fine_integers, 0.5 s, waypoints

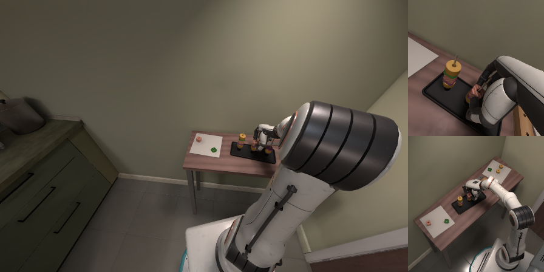R 508 -285 78, 5 17 -98, 95 -32 -1, 16, tips 24 41 153, 25 93 155, 9 64 89, -14 60 80, -31 59 73. Base. Camera 22 138 682, 71 -15 -69, -21 -98 0
50807,-28456,7848,-24573,-17586,-2213,1566,2432,4120,15337,2478,9250,15514,924,6382,8921,-1415,6010,7966,-3105,5938,7252,0,0,0

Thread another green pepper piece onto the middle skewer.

50812,-28357,12898,-24553,-17584,-2209,2521,2326,3491,15437,2377,9923,15614,925,6300,10075,-1405,5657,8901,-2990,5574,8133,0,2,0
